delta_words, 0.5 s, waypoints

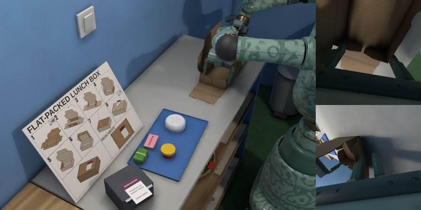R 376 908 1555, -38 71 -60, 37 71 60, 20. L 265 911 1290, -8 100 4, 90 9 -43, 104. Base. Camera 971, 0 64 77, 100 0 0

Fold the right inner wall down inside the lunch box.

R left 13 up 1 near 17 tipnear 3 cw 2 tipleft 4 open 25 L down 9 near 2 tipnear 1 tipright 2 close 2 B500500500
